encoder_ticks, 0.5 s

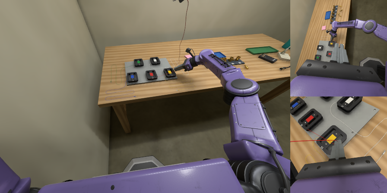R joints 94 36 62 33 0 -73 123, 733 -331 59, 42 61 -68, 82 -57 0, 0. L joints 149 7 81 63 -14 -78 170, 446 -140 507, 35 -65 -67, -91 -6 -41, 3. Torso joints 628. Camera 124 -10 537, 61 -8 -79, -12 -99 0
3121,2457,2759,2423,2053,1215,3443,0,3738,2129,2971,2763,1884,1155,3980,3,628

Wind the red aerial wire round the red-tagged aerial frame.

3126,2339,2659,2411,1982,1577,3596,0,3751,2170,2903,2900,1933,1205,3969,0,628
